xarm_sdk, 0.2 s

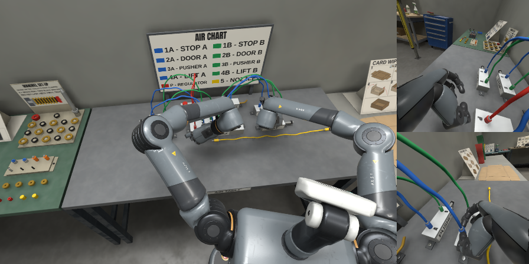R 676 8 69, 59 30 -75, 29 -94 -15, 1, tips 17 33 108, 25 57 109, 6 45 63, -14 43 56. L 493 340 112, 55 38 -74, 70 -69 16, 10, tips 18 -28 108, 26 -64 109, 6 -44 75, -13 -41 67. Base. Camera -102 198 854, 62 13 -77, 18 -98 -3
right.set_servo_cartesian([676.2, 7.8, 69.2, -168.9, -40.4, 10.0])
right.set_gripper_position(13)
right.move_thumb(17.1, 33.1, 107.7)
right.move_index(24.8, 56.9, 108.6)
right.move_middle(5.6, 45.3, 63.4)
right.move_ring(-13.6, 43.4, 56.2)
left.set_servo_cartesian([492.6, 340.5, 112.3, 167.6, -40.5, 53.4])
left.set_gripper_position(86)
left.move_thumb(17.6, -27.7, 107.6)
left.move_index(25.5, -64.3, 109.1)
left.move_middle(5.6, -43.6, 74.9)
left.move_ring(-13.1, -40.6, 66.6)
base.move(0.0, 0.0, 0.0)

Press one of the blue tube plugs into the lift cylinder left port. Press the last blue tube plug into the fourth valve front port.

right.set_servo_cartesian([677.7, 8.3, 68.7, -168.8, -40.5, 10.0])
right.set_gripper_position(0)
right.move_thumb(20.0, 43.1, 103.7)
right.move_index(23.8, 45.9, 101.1)
right.move_middle(5.6, 44.5, 62.7)
right.move_ring(-13.6, 43.4, 55.6)
left.set_servo_cartesian([492.6, 340.0, 112.5, 167.6, -40.5, 53.4])
left.set_gripper_position(85)
left.move_thumb(17.5, -27.0, 108.0)
left.move_index(25.4, -64.3, 109.2)
left.move_middle(5.6, -43.9, 74.2)
left.move_ring(-13.2, -40.6, 66.7)
